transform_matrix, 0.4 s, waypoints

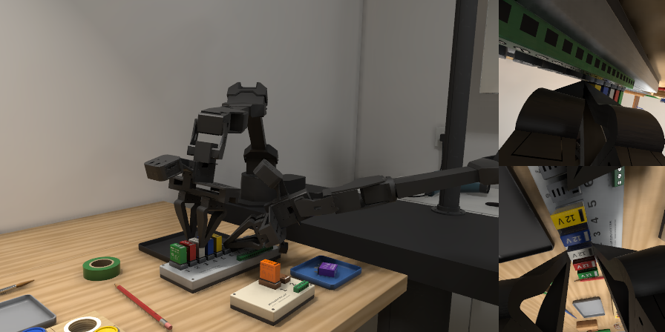R 571 -174 902, 19 -1 -98, 1 100 -1, 28. L 503 -160 883, 52 -74 -43, 82 57 0, 0. Camera 1031 377 1148, -73 -67 -16, -68 73 1
right matrix: -0.982 0.009 0.187 0.571 0.007 1.000 -0.008 -0.174 -0.187 -0.007 -0.982 0.902; gripper: 0.028
left matrix: -0.244 0.821 0.517 0.503 0.353 0.571 -0.741 -0.160 -0.903 0.002 -0.429 0.883; gripper: 0.000

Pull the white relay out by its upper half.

right matrix: -0.983 0.007 0.185 0.571 0.006 1.000 -0.007 -0.174 -0.185 -0.005 -0.983 0.904; gripper: 0.018
left matrix: -0.247 0.820 0.517 0.503 0.351 0.573 -0.741 -0.160 -0.903 -0.001 -0.429 0.884
